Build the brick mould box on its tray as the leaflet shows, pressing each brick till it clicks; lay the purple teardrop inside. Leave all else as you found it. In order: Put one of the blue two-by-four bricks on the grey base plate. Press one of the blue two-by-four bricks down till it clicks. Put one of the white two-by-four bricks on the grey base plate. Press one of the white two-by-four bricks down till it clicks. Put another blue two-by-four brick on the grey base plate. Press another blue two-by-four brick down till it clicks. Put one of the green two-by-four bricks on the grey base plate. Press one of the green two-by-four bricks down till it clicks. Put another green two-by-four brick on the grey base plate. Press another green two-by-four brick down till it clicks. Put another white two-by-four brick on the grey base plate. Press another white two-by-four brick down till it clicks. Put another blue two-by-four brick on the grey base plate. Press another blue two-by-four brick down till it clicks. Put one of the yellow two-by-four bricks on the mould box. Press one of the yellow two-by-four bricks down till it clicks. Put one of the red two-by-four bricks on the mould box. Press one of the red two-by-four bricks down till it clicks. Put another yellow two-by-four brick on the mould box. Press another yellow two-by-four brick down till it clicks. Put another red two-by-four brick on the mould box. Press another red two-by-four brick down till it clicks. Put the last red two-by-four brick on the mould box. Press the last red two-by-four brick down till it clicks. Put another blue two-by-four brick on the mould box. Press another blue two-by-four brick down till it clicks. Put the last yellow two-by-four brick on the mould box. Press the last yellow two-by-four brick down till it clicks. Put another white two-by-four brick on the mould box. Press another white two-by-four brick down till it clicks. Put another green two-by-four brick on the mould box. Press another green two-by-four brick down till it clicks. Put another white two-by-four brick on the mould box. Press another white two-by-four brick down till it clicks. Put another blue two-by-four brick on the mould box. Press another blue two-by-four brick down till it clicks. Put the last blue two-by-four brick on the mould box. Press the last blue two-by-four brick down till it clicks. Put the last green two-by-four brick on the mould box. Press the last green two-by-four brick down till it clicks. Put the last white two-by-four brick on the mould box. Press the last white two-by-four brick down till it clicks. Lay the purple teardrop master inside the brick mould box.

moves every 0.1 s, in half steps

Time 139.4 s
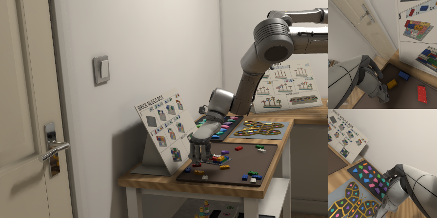C511 R607554755500600500403500522104t509490633i525612635m507613635r489613631e714501778 L526616608500600500567500574011t517469622i518430624m507453580r489457571e580513564

L500500497
Le498500513
hold
hold
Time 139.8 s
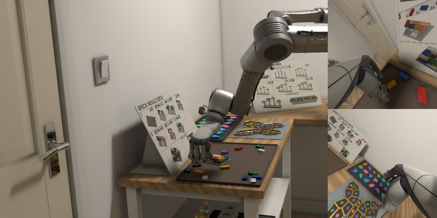C511 R607554755500600500403500522104t509490633i525612635m507613635r489613631e714501778 L526616608500600500567500574011t517469622i518430624m507453580r489457571e580512565

L501498499
L500500500
L496510504500502500500
L491520508
L490528510500502500500
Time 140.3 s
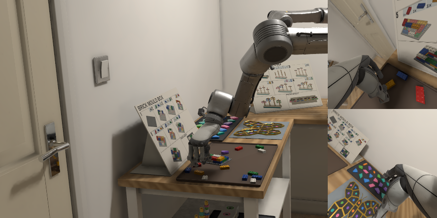C511 R607554755500600500403500522104t509490633i525612635m507613635r489613631e714501778 L525619609500600500568500574011t517469622i518430624m507453580r489457571e580514566

L493530507
L497526500
L500516500
L503510497
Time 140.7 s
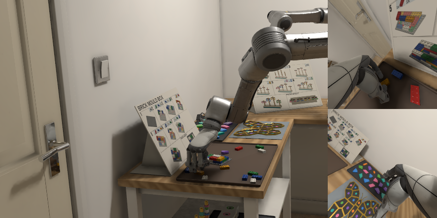C511 R607554755500600500403500522104t509490633i525612635m507613635r489613631e714501778 L524624610500600500568500573011t517469622i518430624m507453580r489457571e580519568

L503506497
hold
hold
hold
Lt500496500i500504500
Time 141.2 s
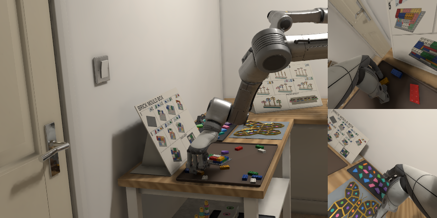C511 R607554755500600500403500522104t509490633i525612635m507613635r489613631e714501778 L524625610500600500568500573011t517469622i518430624m507453580r489457571e580520568

Lt501495500i501506500
Lt501495500
Lt500499500i500502499
Lt500496499i500505498m500500498r500500499
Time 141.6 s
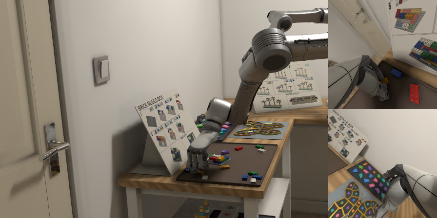C511 R607554755500600500403500522104t509490633i525612635m507613635r489613631e714501778 L524625610500600500568500573004t517464622i519435624m507453580r489457571e580520568

Lt500495499m500500496r500500497
L501496499
L501490499m500500496r500500497
L500482497t500496499m500500497r500500497
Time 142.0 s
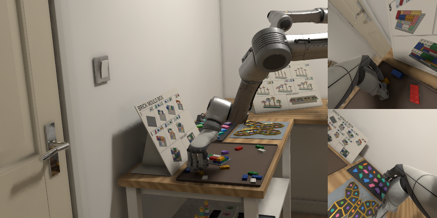C511 R607554755500600500403500522104t509490633i525612635m507613635r489613631e714501778 L524624610500600500568500573001t518462622i519437623m507453575r489457568e580519568

L500472497i500504499m500500497r500500497
L504462504i501504499m500500497r500499497
L508452520500496503500e501470516
L513452543501492504500e501474535
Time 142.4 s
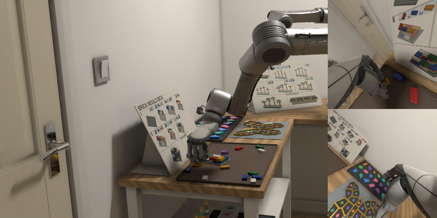C511 R607554755500600500403500522104t509490633i525612635m507613635r489613631e714501778 L524616613499600500567501575001t518462623i519437624m507453572r489456564e580514568

L520460567500490506500m500499500r500499500e501484557
L522474581500488506500e501504571
L523486588500488506500t500497499i500503499m500500501r500500501e504514579
L523504585500490506500m500500502e506526585
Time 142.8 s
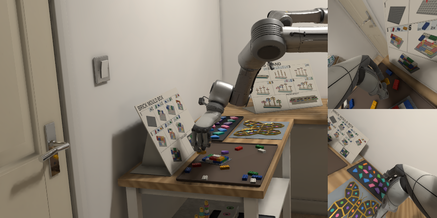C511 R607554755500600500403500522104t509490633i525612635m507613635r489613631e714501778 L529611630495600500560503580002t518462623i519437624m507453572r489455565e581513581

L522518581500490506500i500502499r500501502e511536581
L520526567501492504500t500498499m500500502e511542572
L514528547501494504500m500500502r500500502
L509522524500496503500m500500502
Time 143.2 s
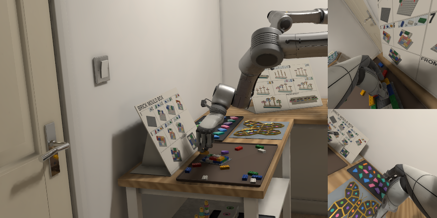C511 R607554755500600500403500522104t509490633i525612635m507613635r489613631e714501778 L532617643492600500556505583002t518462622i519437624m507453575r489456567e583520595

L504510507
Lt500497499i500504498
Lt500496499m500500499r500500499
L503498497i501504498m500500498r500500498
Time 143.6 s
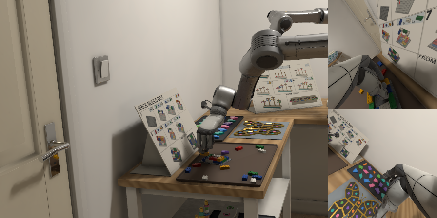C511 R607554755500600500403500522104t509490633i525612635m507613635r489613631e714501778 L532618643491600499556505583002t518462622i519437624m507453575r489456567e583521596

Lm500500497
Lr500499498
hold
hold
L500500494507496499500
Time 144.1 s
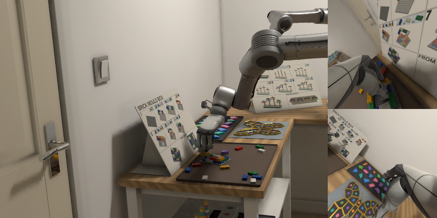C511 R607554755500600500403500522104t509490633i525612635m507613635r489613631e714501778 L532618643491600499556505583002t517462623i519437624m507453573r489455564e583521596

L500502492513492496500t500497499m500500501r500501501
L502506490516494493500
L502510490513498493500i500503499
L503508492
